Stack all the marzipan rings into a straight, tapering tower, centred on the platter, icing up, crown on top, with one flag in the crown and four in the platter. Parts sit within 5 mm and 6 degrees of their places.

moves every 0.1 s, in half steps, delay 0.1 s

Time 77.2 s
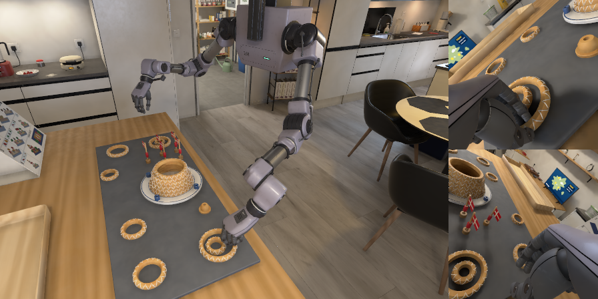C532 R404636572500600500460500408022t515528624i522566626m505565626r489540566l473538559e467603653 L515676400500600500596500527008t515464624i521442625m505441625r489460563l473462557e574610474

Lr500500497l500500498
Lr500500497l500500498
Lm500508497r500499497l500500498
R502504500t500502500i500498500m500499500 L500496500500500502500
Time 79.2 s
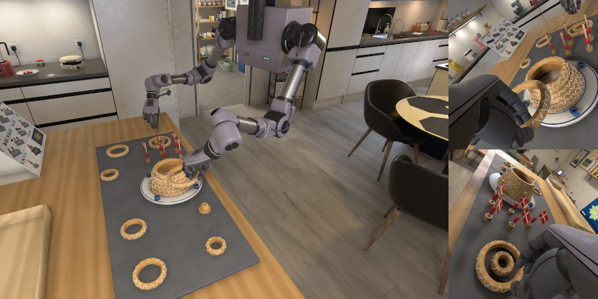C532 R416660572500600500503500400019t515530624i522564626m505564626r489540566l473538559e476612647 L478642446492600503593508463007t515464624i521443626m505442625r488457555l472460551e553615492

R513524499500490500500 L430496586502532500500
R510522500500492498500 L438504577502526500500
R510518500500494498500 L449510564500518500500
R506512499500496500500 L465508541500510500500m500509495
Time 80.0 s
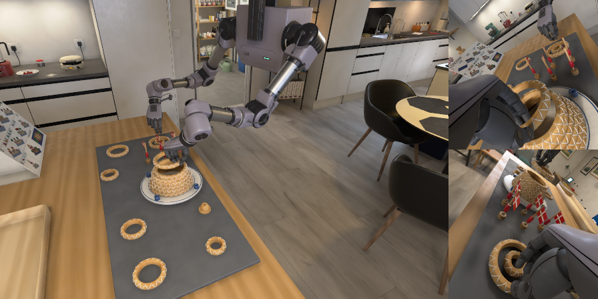C532 R419665572500600500510500400019t515530624i522564626m505564626r489540566l473538559e478614645 L463643465493600505583508445007t515464624i521443626m505442625r488457555l472460551e539610503

hold
hold
R498500500 L498500500
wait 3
R500516502 L502512500501500502500
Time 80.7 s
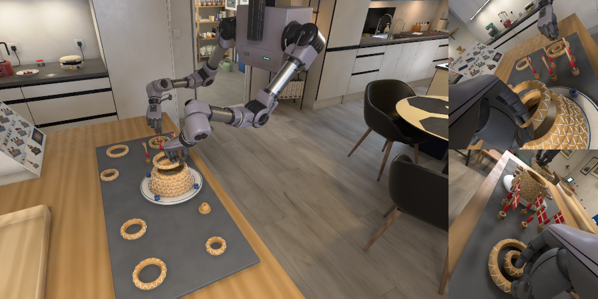C532 R419665572500600500510500400019t515530624i522564626m505564626r489540566l473538559e478614645 L462643465493600505583508445007t515464624i521443626m505442625r488457555l472460551e539610503

R499532506 L502526500503500503500
R501542506 L502536500503500503500
R501540504 L500534502503500503500
R499530506 L500528502
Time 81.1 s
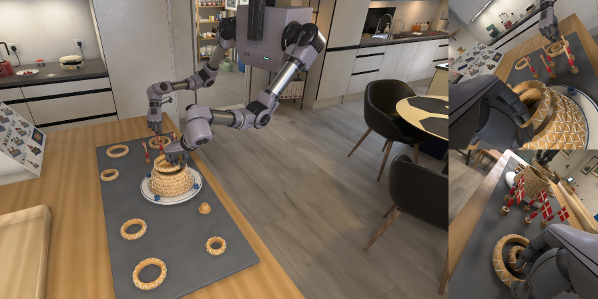C532 R419672573500600500510500400019t515530624i522564626m505564626r489540566l473538559e479616643 L462649465491599507583511445007t515464624i521443626m505442625r488457555l472460551e540611502

R498518510 L500520500
R498510510 L500512500
R499508506 Lt503484495
R501506502
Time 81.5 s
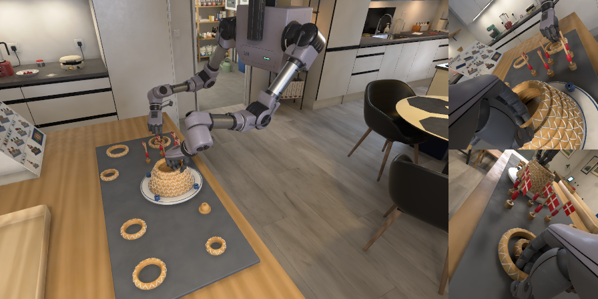C532 R418675574500600500510500400019t515530624i522564626m505564625r489540566l473538559e480616643 L462652465491599508583512445007t515464624i521443626m505442625r488457555l472460551e541612502

hold
hold
Rt500503500i500495500m500496500 Lt501492497i500506498m500504498
Rt500505500i499493500m500495500 L500500500t499500500i500501500m500500501
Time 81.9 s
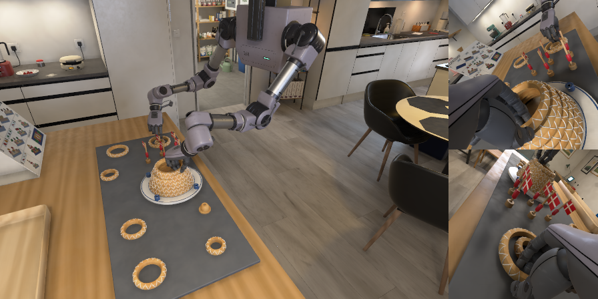C532 R418676574500600500510500400019t515530624i522564626m505564626r489540566l473538559e480616643 L463652465491599507583512445007t516464624i521442626m505442625r488457555l472460551e541612502

Rm500494500 Lt500501500i500499500m500499500
Rt500505500i499491499m500494500
Rt500499500i499490499m500499500 Lt500501500i500499500m500499499
Rt500504498i500495498m500497498 Li500499500
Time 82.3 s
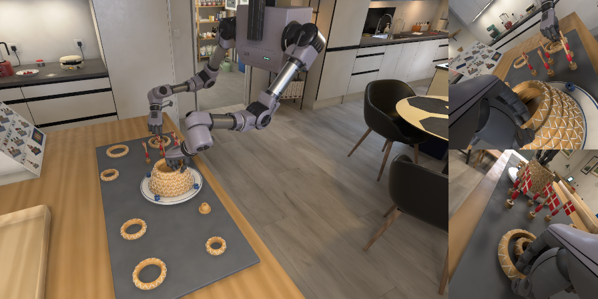C532 R418676574500600499510499400010t515533625i521558627m505559626r489540566l473538559e480616643 L462652465491599507583512445011t515466624i522441626m505441625r488457555l472460551e541612502

R501504504t501512496i500494497m500495497r500500498l500500499 Lt500505500i501495500m500495500r500500501
Rt502519494i499492496m500492496r500500497l500500497 Lt500507499i501493499m500494500r500502505l500501504
Rt502520493i499490496r500500497 Lt500505500i500495500r500501505l501502505
Rt502518494m500492496r500500497l500500498 Lt500502500i500498500m500499500r500501505l501502506
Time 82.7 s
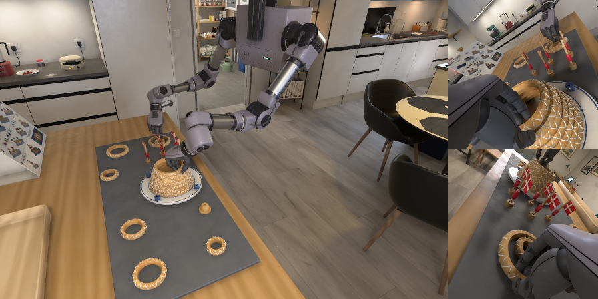C532 R418676574500600499510499400008t515534624i521557626m505557625r489540564l473538557e480616643 L462652465491599507583512445021t515471624i522435625m505435625r488458559l473461553e541612502

Rr500500497l500500498 Lr500501505l500501504
Ri499489496r500500497l500500498 Lt500499500r500501505l500500503
Rr500500497l500500498
Ll500500501
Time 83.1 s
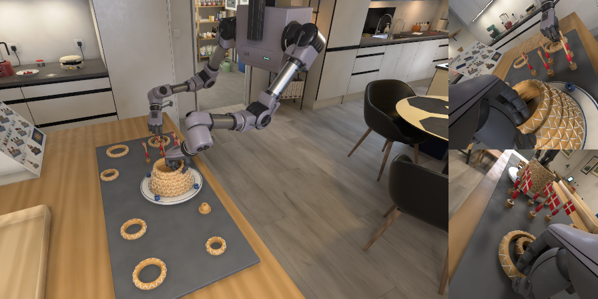C532 R418676574500600499510499400007t515535624i521557626m505557625r489540560l473538555e480616643 L462652465491599507583512445023t515472624i522434626m505435625r489460565l473462559e541612502

Rr500501498l500501498
R501498502500500500500 L500494500t500504500i500497499m500496500
R501490502496500499500 L500486500t500507500i501493499m500492500
R500474502492500500500m500492497r500501499l500501498 L500472500t500510500i501490500m500490500
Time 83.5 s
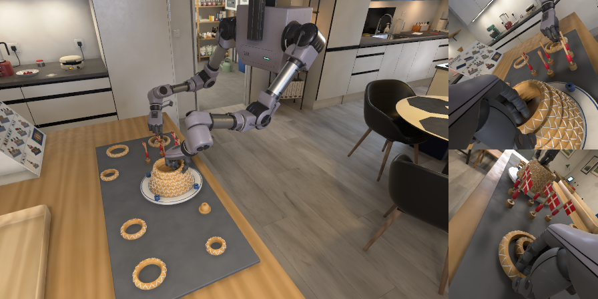C532 R419675575500600498510498400007t515535624i521557626m505557625r488541557l473539553e479616644 L463651465491599507583512445029t515475624i522431625m505431625r489459566l473463559e541612502

R498456501490500500500 L500458502t500511500i501489500m500489500
R500436498492496498500 L519456490500496500500t500511500i501489500m500489500
R501416494496494499500r500501499l500501500 L553464470500490498500t500511500i501490500m500489500
R504402483498490500500 L586476451499480498500t500511500i501490500m500490500
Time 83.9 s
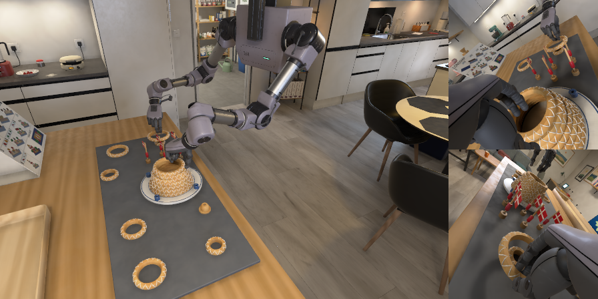C532 R418662574500600493512493401007t515535624i521557626m505557626r488542556l472540551e475609652 L467643462491599507584511448057t515489624i524417625m505417625r489459566l473463559e544613501

R510396469498486500500 L605484441499470496500t500511500i501490500m500490500
R512398449500482500500 L612488437499462496500t500511500i501489500m500489500
R518416428500480498500 L610490436497458495500t500511500i501492501m500489500
R525436407499478498500 L612490437498456493500t500511499i501491500m500489500
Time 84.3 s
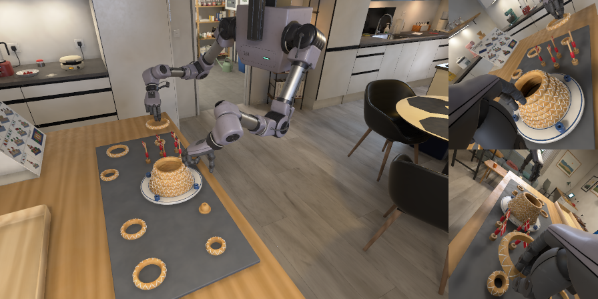C532 R421642564501600493524493403007t515535624i521557626m505557626r488543556l472540551e468608647 L489640450492600503595508471086t515504624i525403625m505403625r489459566l473463559e565620495

R528460396500476500500 L612492437499454494500t500509498m500491500
R528478385500476500500 L612492437499454494500t500505499i501494499
R529494381500476500500 L610492436499456494500
R530504386500476500500 L608492438499458494500
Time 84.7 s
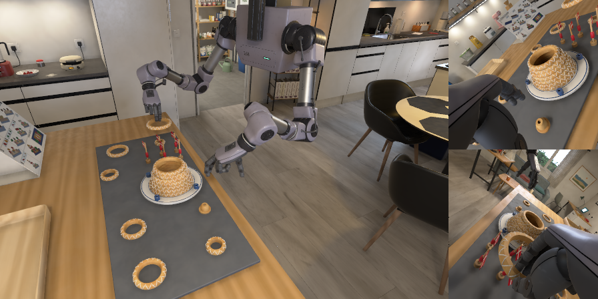C532 R427636542503600493540493409007t515535624i521557626m505557626r488543556l472540551e471619613 L513638436496600500600504503096t515512623i526395624m505394625r489459566l473463559e593620487

R530510384500474500500 L610494438499462494500
R530510384500474500500 L598496444501468496500
R531508382500476500500 L579496453500476498500
R530508386500478500500 L551496469500486498500
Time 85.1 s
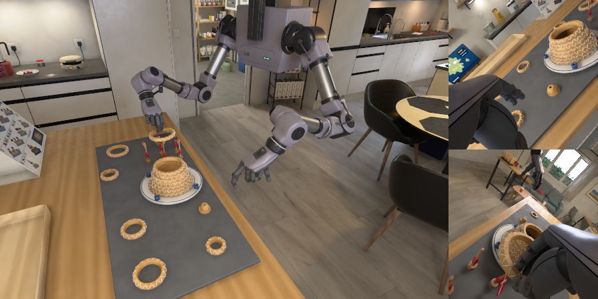C532 R433639518505600494556492417007t515535624i521557626m505557626r488543556l472540551e477616582 L533636425499600500597501526096t515512623i526394624m505394625r489459566l473463559e619607478

R530506386500478502500 L526500486
R528504387500480502500
R527504389500482502500
R526502403500486502500
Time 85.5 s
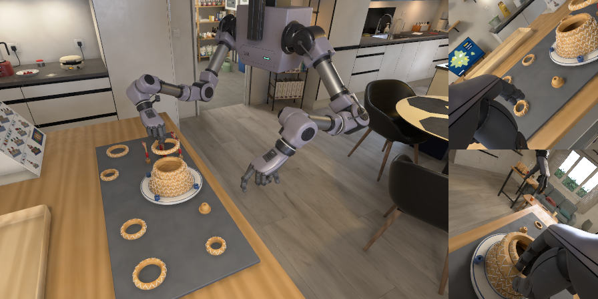C532 R439640494505600495568493427007t515535624i521557626m505557626r488543556l472540551e480605561 L536636423500600500596500529096t515512623i526394624m505394625r489459566l473463559e624603476

R521500421498490501500
R513500448498494500500
R506500475
hold
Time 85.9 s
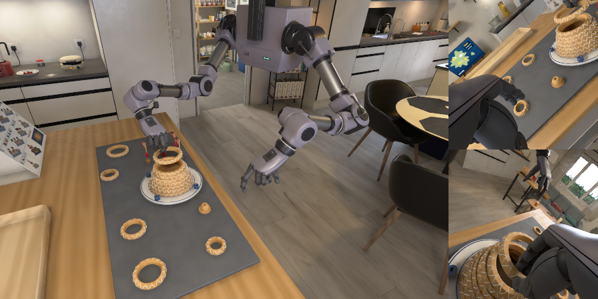C532 R443640481506600495572492431007t515535624i521557626m505557626r488543556l472540551e479597552 L536636423500600500596500529096t515512623i526394624m505394625r489459566l473463559e624603476

hold
hold
R500512502500500502500
R501526502
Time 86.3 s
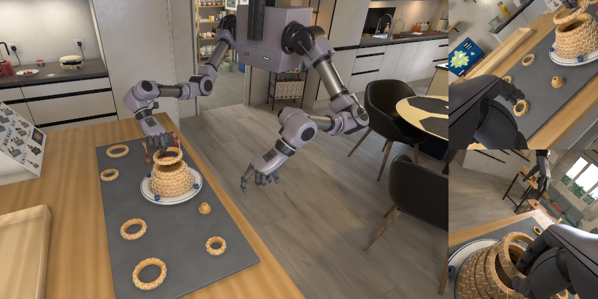C532 R443641482505600494572493431007t515535624i521557626m505557626r488543556l472540551e479597553 L536636423500600500596500529096t515512623i526394624m505394625r489459566l473463559e624603476

R503534503498500501500
R502532500497500503500
R500528500
R500520500
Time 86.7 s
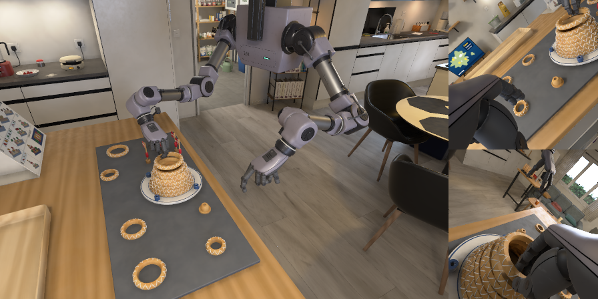C532 R443647482503600493572493431007t515535624i521557626m505557626r488543556l472540551e480599554 L536636423500600500596500529096t515512623i526394624m505394625r489459566l473463559e624603476

R500512500
hold
R500500500
hold
Rt502513496i499492497m500493497
Rt501504499i500497499m500498499
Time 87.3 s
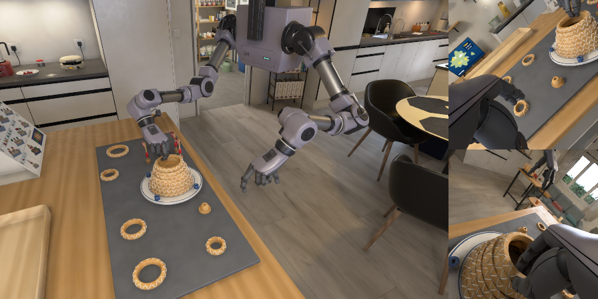C532 R443649482503600493572493431007t515535624i521557626m505557626r488543556l472540551e480599554 L536636423500600500596500529096t515512623i526394624m505394625r489459566l473463559e624603476

Rt500499500i500501500m500501500
hold
Rt500499500i500501500m500501500
hold
Rt500497500i500503500m500503500
Rt500493500i501507500m500507500r500499503l500499502
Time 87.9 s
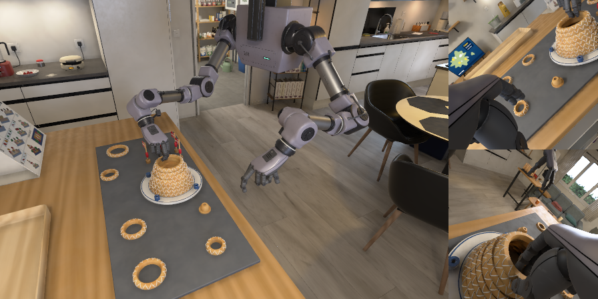C532 R443649482503600493572493431013t515532624i522560626m505560626r488543556l472540551e480599554 L536636423500600500596500529096t515512623i526394624m505394625r489459566l473463559e624603476

Rm500506500r500499505l500499504
Rt500498500i500503499r500499505l500499504
Rt500501500r500499505l500499505
Rm500500499r500499505
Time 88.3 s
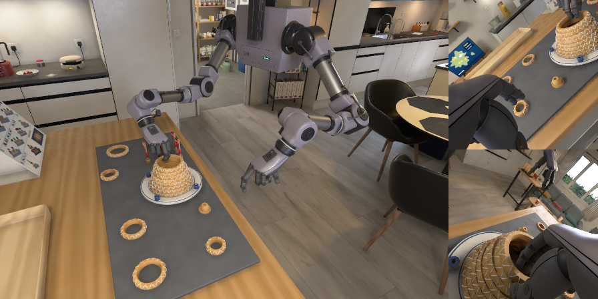C532 R443649482503600493572493431023t515527624i522565625m505566626r489541562l473539556e480599554 L536636423500600500596500529096t515512623i526394624m505394625r489459566l473463559e624603476

R500498500r500499504l500499503
R500490500
R500480500
R500466500
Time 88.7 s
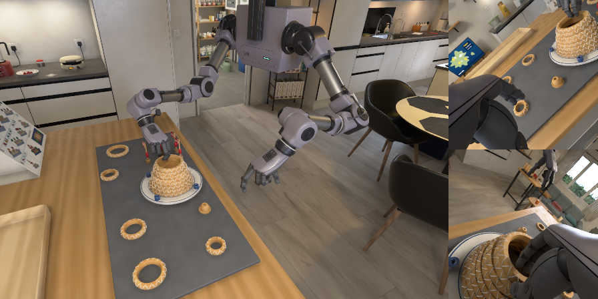C532 R443647482503600493572493431022t515528624i522565625m505566625r489540566l473538559e480599554 L536636423500600500596500529096t515512623i526394624m505394625r489459566l473463559e624603476

R495456505500502500500
R471468528502510500500
R443486556502518500500
R421506578502530499500 L500500502
